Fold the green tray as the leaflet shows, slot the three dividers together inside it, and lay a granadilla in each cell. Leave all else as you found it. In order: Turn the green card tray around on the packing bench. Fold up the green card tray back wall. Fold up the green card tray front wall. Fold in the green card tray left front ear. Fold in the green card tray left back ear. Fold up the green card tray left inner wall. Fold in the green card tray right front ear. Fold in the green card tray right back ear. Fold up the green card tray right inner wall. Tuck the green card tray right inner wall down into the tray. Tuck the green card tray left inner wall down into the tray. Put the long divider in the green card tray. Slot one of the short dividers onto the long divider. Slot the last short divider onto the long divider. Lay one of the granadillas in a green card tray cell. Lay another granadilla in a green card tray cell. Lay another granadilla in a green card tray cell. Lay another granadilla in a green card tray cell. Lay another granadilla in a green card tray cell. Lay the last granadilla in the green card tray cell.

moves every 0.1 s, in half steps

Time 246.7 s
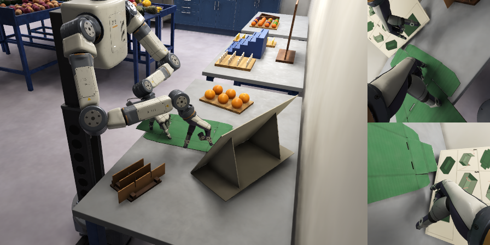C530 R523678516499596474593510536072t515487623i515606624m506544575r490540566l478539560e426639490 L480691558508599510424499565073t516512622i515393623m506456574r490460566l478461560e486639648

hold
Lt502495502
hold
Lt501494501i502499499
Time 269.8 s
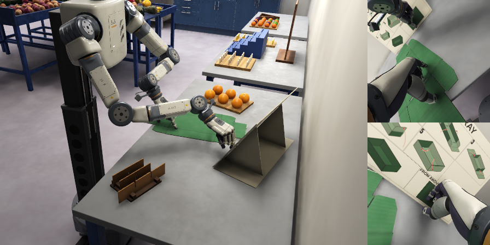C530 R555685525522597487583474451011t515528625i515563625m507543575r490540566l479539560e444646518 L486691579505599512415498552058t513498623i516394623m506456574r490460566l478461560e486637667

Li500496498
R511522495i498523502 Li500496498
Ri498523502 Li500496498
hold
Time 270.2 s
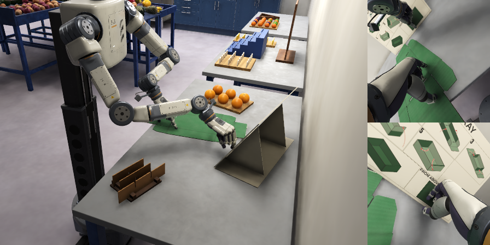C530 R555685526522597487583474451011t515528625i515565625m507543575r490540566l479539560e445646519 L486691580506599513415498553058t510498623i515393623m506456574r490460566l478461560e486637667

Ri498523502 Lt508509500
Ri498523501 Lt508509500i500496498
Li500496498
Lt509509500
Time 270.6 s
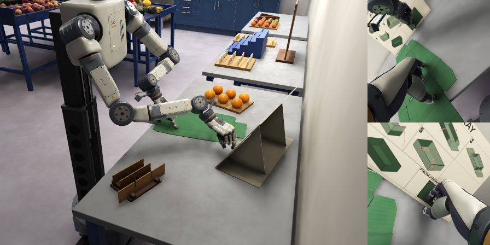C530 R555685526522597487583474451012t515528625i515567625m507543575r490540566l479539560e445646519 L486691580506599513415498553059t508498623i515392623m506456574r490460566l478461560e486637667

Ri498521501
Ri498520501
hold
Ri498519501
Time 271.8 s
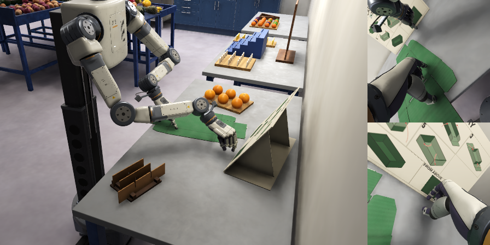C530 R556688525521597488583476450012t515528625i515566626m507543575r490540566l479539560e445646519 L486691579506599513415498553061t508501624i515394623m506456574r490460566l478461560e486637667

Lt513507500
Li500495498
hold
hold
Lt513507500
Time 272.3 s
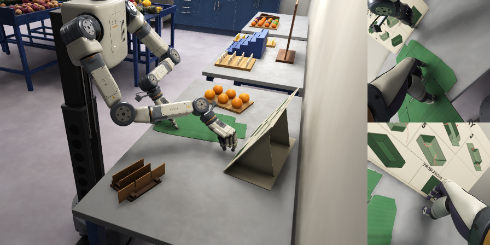C530 R556688525521597488583476450012t515528625i515566626m507543575r490540566l479539560e445646519 L486691579506599513415498553062t508501623i515391622m506456574r490460566l478461560e486637667

Li501499499
hold
Li500500499
Lt513506500i500499499
hold
Lt514506500i501499499
Li501499499
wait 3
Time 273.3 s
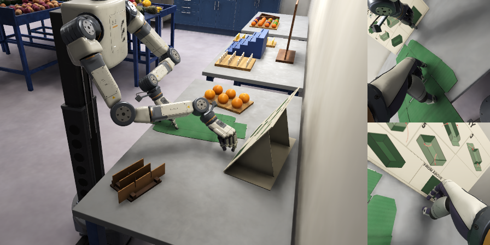C530 R556688525521597488583476450012t515528625i515566626m507543575r490540566l479539560e445646519 L486691579506599513415498553062t508501624i515392623m506456574r490460566l478461560e486637667

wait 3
Lt515506501
hold
Lt515507500
Lt516508498
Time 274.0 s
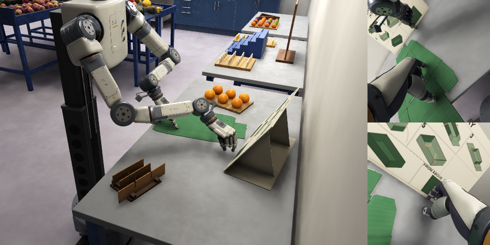C530 R556688525521597488583476450012t515528625i515566626m507543575r490540566l479539560e445646519 L487691579506599513415498553062t509501625i515393623m506456574r490460566l478461560e486637667

hold
Lt515507499
Lt511507499i500497498
Li500497498
Lt510506499
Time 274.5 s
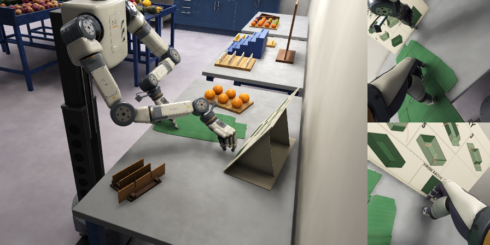C530 R556688525521597488583476450012t515528625i515566626m507543575r490540566l479539560e445646519 L486691579506599513415498553062t508502623i515392623m506456574r490460566l478461560e486637667

Lt514507500
Lt509506500
Lt513507500
Lt511507500
hold
hold
Lt512507500
hold
Li501498499
hold
hold
Lt513507500
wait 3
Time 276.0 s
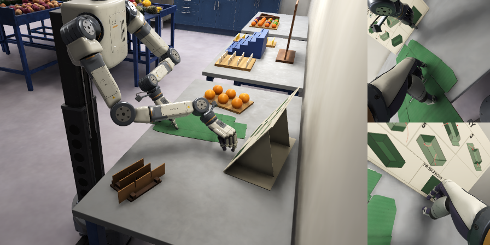C530 R556688525521597488583476450012t515528625i515566626m507543575r490540566l479539560e445646519 L486691579506599513415498553062t508502623i515392623m506456574r490460566l478461560e486637667

hold
hold
hold
hold
hold
hold
Lt512507500
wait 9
Lt513507499
hold
Lt512507499
Lt514507500
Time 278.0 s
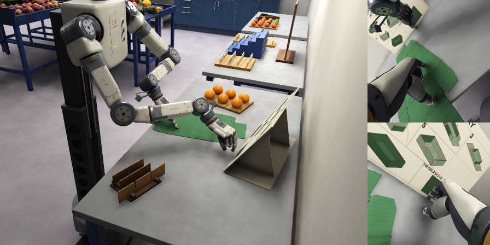C530 R556688525521597488583476450012t515528625i515566626m507543575r490540566l479539560e445646519 L486691579506599513415498553063t508502623i515392623m506456574r490460566l478461560e486637667

Lt509506500
hold
Lt511506500
hold
hold
hold
Lt512507500
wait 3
Lt513506501
hold
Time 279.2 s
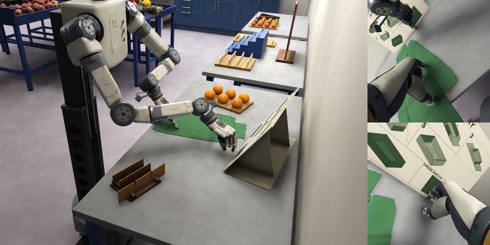C530 R556688525521597488583476450012t515528625i515566626m507543575r490540566l479539560e445646519 L486691579506599513415498553063t508502623i515392623m506456574r490460566l478461560e486637667

Lt513507500
Lt513507500i501498499
hold
Lt512507500
hold
Lt513507500
Lt513507499
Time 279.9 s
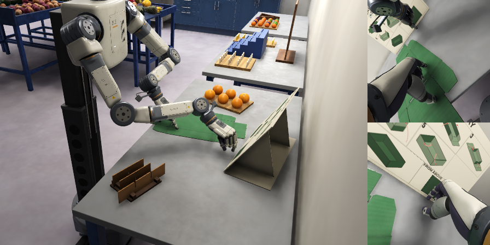C530 R556688525521597488583476450012t515528625i515566626m507543575r490540566l479539560e445646519 L486691579506599513415498553062t508502624i515393623m506456574r490460566l478461560e486637667

hold
Lt512507499
Lt509506500
Lt513507500
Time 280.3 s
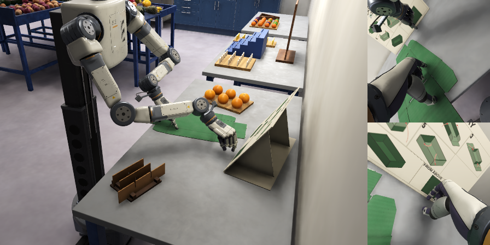C530 R556688525521597488583476450012t515528625i515566626m507543575r490540566l479539560e445646519 L486691579506599513415498553062t508502623i515392623m506456574r490460566l478461560e486637667

Lt510506500
Lt511506500
hold
hold
Lt512506500
hold
hold
hold
hold
hold
hold
hold
Lt513507500
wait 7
Lt513506501
Lt514506501
Lt514507500
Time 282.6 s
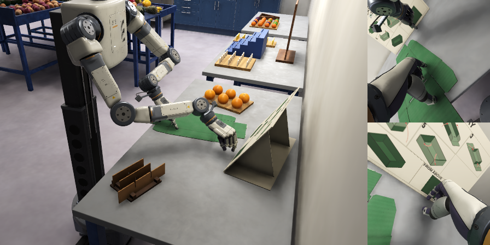C530 R556688525521597488583476450012t515528625i515566626m507543575r490540566l479539560e445646519 L486691579506599513415498553062t508502623i515392623m506456574r490460566l478461560e486637667

hold
hold
Lt512507500
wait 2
Lt513507499
hold
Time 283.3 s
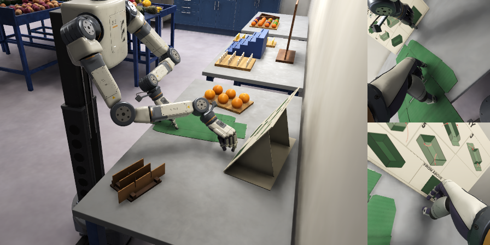C530 R556688525521597488583476450012t515528625i515566626m507543575r490540566l479539560e445646519 L486691579506599513415498553062t508502624i515393623m506456574r490460566l478461560e486637667

Lt512507499
Lt511504501i501499499
R498500496 L491526509t508500502i500505502
R493500491502500500500 L493512505500500500500t507501501i500506502e498502500
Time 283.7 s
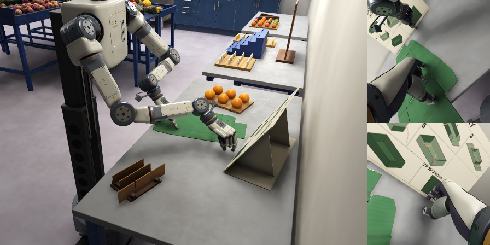C530 R556688525521597488583476450012t515528625i515566626m507543575r490540566l479539560e445646519 L486691579506599513415498553062t508501624i515393623m506456574r490460566l478461560e486637667

R486500480502502498500 L494496503e504498500
R480500470504502498500 L494478501e506494501
R476500465504502498500 L515458504498498498500i500508502e513484509
R474498465504502498500 L545442509496496498500t500495501i500508502e524468519
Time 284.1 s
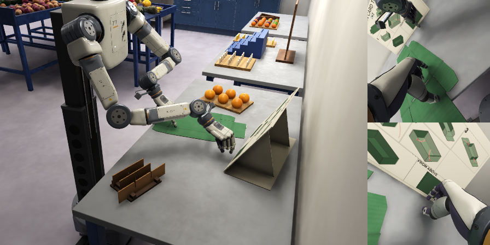C530 R553687520522597489583476449012t515528625i515566626m507543575r490540566l479539560e441647515 L486687580505599513415498553060t515503624i515399625m506456574r490460566l478461560e487636667

R472502465504502498500 L580452517496496498500t500500501i500505500e530460535
R476500465 L603476522494496499500t500501500i500502500e525458543
R476500465504502498500 L616496527494494501500e519460546
R476500467504502498500 L620500527494492501500e517462540
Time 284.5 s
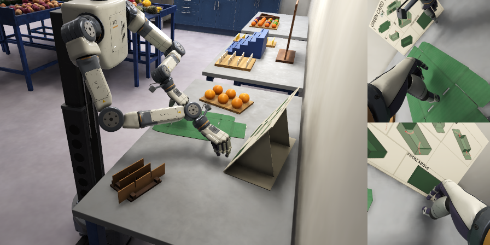C530 R548687513523597491582476448012t515528625i515566626m507543575r490540566l479539560e435648510 L504681583506599510413500550057t515502625i515404625m506456574r490460566l478461560e492628674

R474502465504502498500 L620500527494492501500e516466532
R474500463504502498500 L620500525494494499500e513468527
R474500463504502498500 L622502524494494499500e512470521
R474500465504502498500 L622502526494494499500e514472513
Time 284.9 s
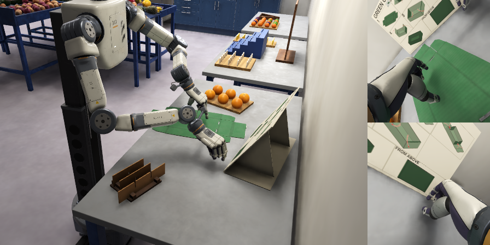C530 R543687506525597493580476446012t515528625i515566626m507543575r490540566l479539560e429648505 L528681589505600506411501546058t515503624i515404626m506456574r490460566l478461560e495622680

R474500467504502498500 L618502525494492499500e515478504
R474500467504502498500 L618500527494492499500e514480498
R476500465504502498500 L618502525494494499500e515480492
R476498465504502498500 L620500527494494499500
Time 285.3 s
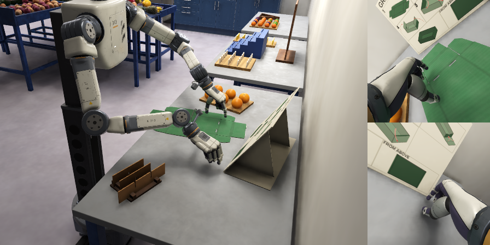C530 R538687499527596495579476444012t515528625i515566626m507543575r490540566l479539560e423647500 L551681594505600503409503541058t515503624i515404626m506456574r490460566l478461560e498617680

R482502464 L620502525494494501500
R494502462502502498500 L620502525494492501500
R510506465 L618506511496494498500
R525508473502500500500 L614514493496496498500
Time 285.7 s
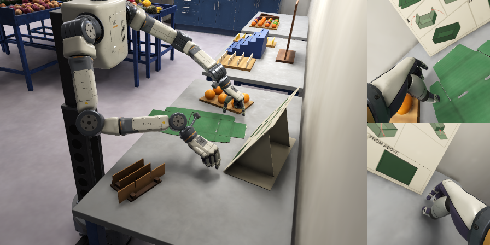C530 R536687492528596497578475443012t515528625i515566626m507543575r490540566l479539560e421646497 L575682598504600499407504537058t515503624i515404626m506456574r490460566l478461560e502614673

R532508478 L601522470498498498500
R532506482 L588526458
R526506485 L565524454
R519504490 L546518463
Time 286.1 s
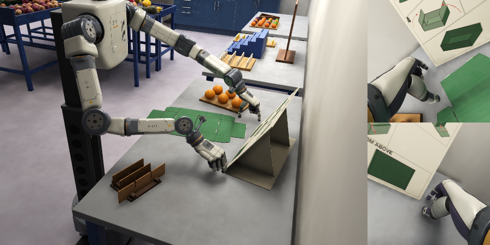C530 R542688489527596497579476443012t515528625i515566626m507543575r490540566l479539560e426644497 L593686592504600498407505536058t515503624i515404626m506456574r490460566l478461560e506613650

R509502495 L526512477
L511506491
R500500500
L500502500
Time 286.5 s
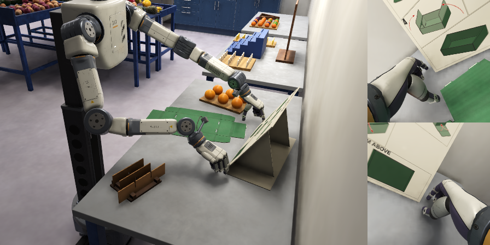C530 R544688488528596497579476443012t515528625i515566626m507543575r490540566l479539560e428644498 L596687589505600498407505536058t515503624i515404626m506456574r490460566l478461560e505612640

hold
hold
hold
hold
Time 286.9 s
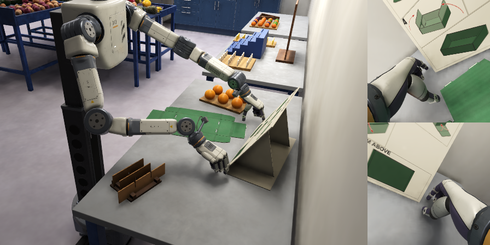C530 R544688488528596497578476443012t515528625i515566626m507543575r490540566l479539560e428644498 L596688589505600498407505536058t515503624i515404626m506456574r490460566l478461560e505612639

hold
hold
hold
R498500500
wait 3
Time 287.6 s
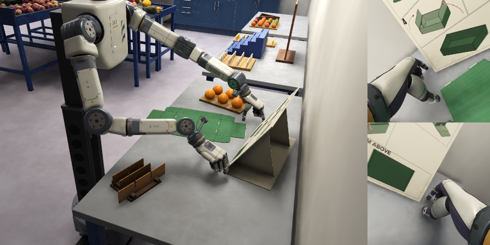C530 R543688488528596497578476443012t515528625i515566626m507543575r490540566l479539560e427644498 L596688589505600498407505536058t515503624i515404626m506456574r490460566l478461560e505613639

R509500509 L495500493500498500500
R516500516500498500500 L488500485
R518500520 L486500481
R512498515 L490500485
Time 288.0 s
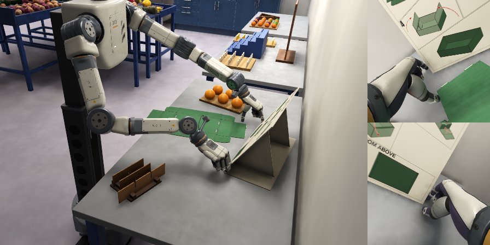C530 R546688491527596498579476444012t515528625i515566626m507543575r490540566l479539560e430644499 L594688586505600498407505535058t515503624i515404626m506456574r490460566l478461560e505613640

R498498504500502500500 L492500483
R487498489 L489500477500502500500
R473500477500504500500 L484500466500504500500
R466500470500504500500e469496477 L481500458500506500500
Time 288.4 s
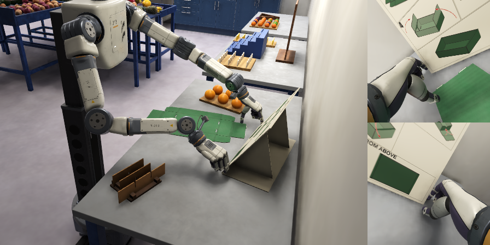C530 R543688488527596497578476442012t515528625i515566626m507543575r490540566l479539560e428645499 L592688582505600498407505536058t515503624i514403625m506456574r490460566l478461560e505613639

R460502468500506500500e465496478 L478500452500508500500
R462500466500506500500e465496478 L478500450500508500500i502501500
R462502468500506500500e464496482 L478500452500508500500e497494474
R464500468500506500500i500499499 L481500454500506500500
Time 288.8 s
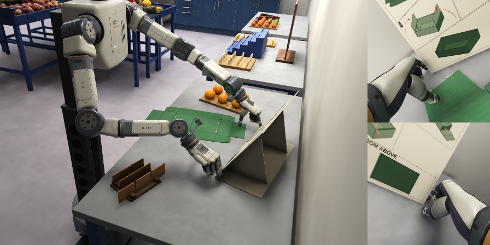C530 R535688482527596496575476439012t515528625i515566626m507543575r490540566l479539560e421644494 L589688573505600498409505540058t515503624i514404625m506456574r490460566l478461560e504613634

R469500473 L484498462500506500500
R478500480500504500500 L486500469i502500500
R489500489i500499500 L492500483
L497500492500502500500i502500501
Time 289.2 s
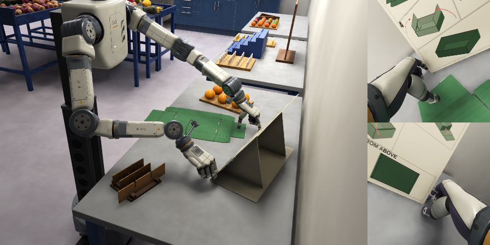C530 R531688478527596495574476437012t515528625i515565625m507543575r490540566l479539560e417643492 L587687568505600498409505542058t515503624i515404625m506456574r490460566l478461560e503612630

hold
hold
hold
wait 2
R495500494t500488500i500512500 L505502506t500509499i502489498
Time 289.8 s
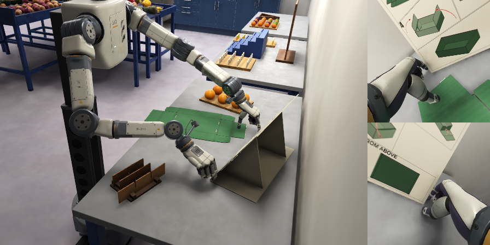C530 R531688478527596495574476437012t515527625i515566625m507543575r490540566l479539560e417643492 L587687568505600498410506542058t515503624i515404626m506456574r490460566l478461560e503612630

R488498487t500476500i500528500 L508500513i502487497
R481492488t500467500i500540498 L505494524i502489496
R471486497t501473499i501526498 L493484529t500502499i499498499
R457474515t501483497i501512497 L472474539i498501501
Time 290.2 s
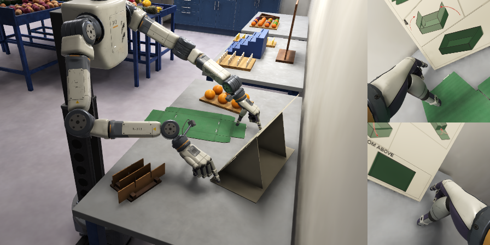C530 R527686477527596495574476437066t515493624i515603625m506543575r490540566l479539560e413642490 L586686572505600498410505543071t515511623i516394624m506456574r490460566l478461560e504613636

R446468536500498502500t500493498 L451468548
R448468572501490510500 L431472566502506504500i499500500e508496636
R458474604502480518500 L418478578505510507500e499490635
R466478623503472524500 L415482586505514511500e491484630
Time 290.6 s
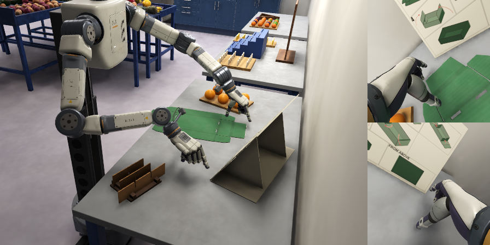C530 R517681492521598498580482443070t515488623i515602625m506543575r490540566l479539560e406642489 L573680585503600500411503546072t515512623i515394623m506456574r490460566l478461560e506612661

R468480626503470526500 L415484586505514511500e482484621
R468480628503472526500 L415484588507514511500e475480614
R468484628505472526500 L411486587507514511500e472478604
R468490628505472526500 L413488586507514511500e467474598
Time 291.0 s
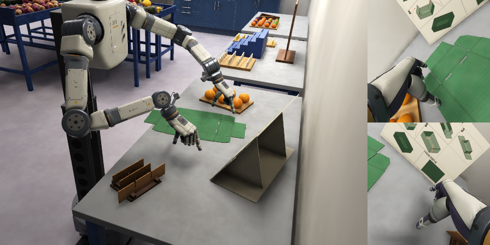C530 R510677517504600502592497460070t515488623i515602625m506543575r490540566l479539560e410643490 L555677602497600504416495554072t515512623i515394624m506456574r490460566l478461560e501609683

R466498629505470526500 L412494589507514511500e461474595
R466504629503470526500 L413500588507514511500e458474587
R468506626503472524500 L414504590508514513500e453472584
R471512616503474522500 L413506588505514511500e449470580
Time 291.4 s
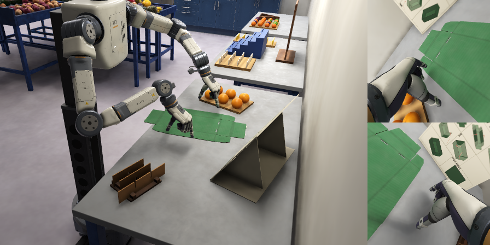C530 R503678542487599503597513478070t515488623i515602625m506543575r490540566l479539560e418647498 L538677619490599509422487561072t515512623i515394624m506456574r490460566l478461560e493604701

R475520597504478520500 L415508586505514511500
R485532560 L422514577507512509500
R493536527501494506500 L437520564505510509500
R498528504 L460532539
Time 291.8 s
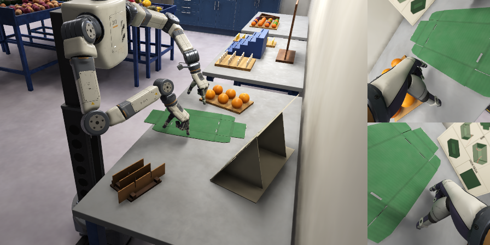C530 R499684552479598502597521486070t515488623i515602625m506543575r490540566l479539560e421650504 L523680634485598513428480566072t515512623i515394624m506456574r490460566l478461560e483599714

L482536516502502504500
L498526504
hold
L502500500
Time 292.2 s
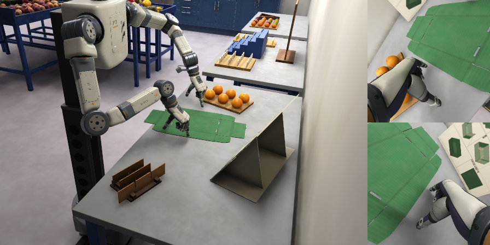C530 R500684552479598502597521487070t515488623i515602625m506543575r490540566l479539560e421650505 L523684635485598514428479566072t515512623i515394624m506456574r490460566l478461560e481600715

hold
hold
hold
hold
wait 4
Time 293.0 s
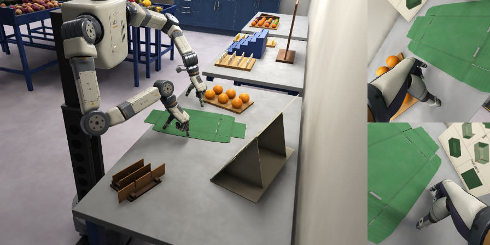C530 R500684552479598502597521487070t515488623i515602625m506543575r490540566l479539560e421650504 L522684635485598514428479566072t515512623i515394624m506456574r490460566l478461560e481600715

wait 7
R500502502 L500504500
R498514504 L496514498
R497526508 L494526497
R497528508 L493528495
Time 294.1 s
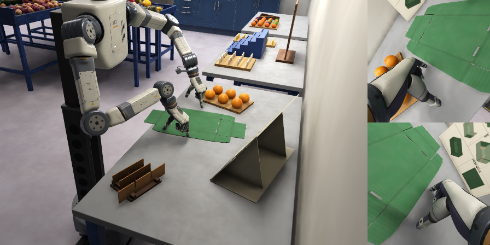C530 R499687553479598502597521487070t515488623i515602625m506543575r490540566l479539560e421650505 L522686635485598514428479566072t515512623i515394624m506456574r490460566l478461560e481601714

R499522508 L495522493
R501512512 L496512486
R506506513 L494506485
R511504507i500505498 L488504485500504500500
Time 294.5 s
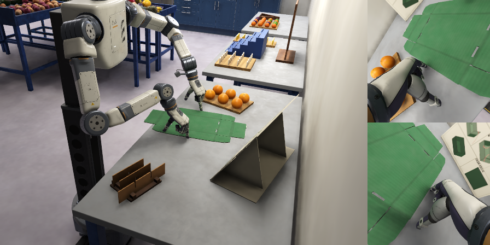C530 R500689555480598502597520486070t515488623i514602625m506543575r490540566l479539560e420651507 L521689632485598514428479566072t515512623i514394624m506456574r490460566l478461560e482604712

R521504494i501506498 L483502488500510500500
R532504478i502508498 L470502483500516502500i503500500
R543504469i503508497e527488487 L462502480500520502500i505499500
R546504466i504507498e531486486 L455504475500524502500
